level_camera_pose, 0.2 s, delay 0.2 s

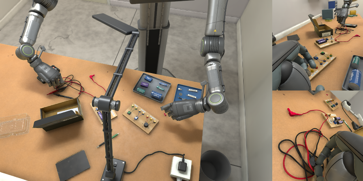R -482 927 647, -4 100 -7, 90 0 -44, 0, tips 20 47 127, 22 66 129, 8 53 74, -12 51 66, -26 50 60. L 159 866 459, -33 85 42, 92 18 34, 27, tips 19 -24 128, 19 -87 130, 8 -52 88, -12 -48 78, -26 -47 71. Camera 960, -1 84 54, 100 1 0
R379732412496600493590500456000t500500500i500500500m500500500r500500500l500500500 L540716365467585542592518534027t500500500i500500500m500500500r500500500l500500500

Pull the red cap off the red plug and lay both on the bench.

R372735412501600503594500467000t502507498i502492496l501500501 L540717365467585542592518534028i501500500r500501499l500500499
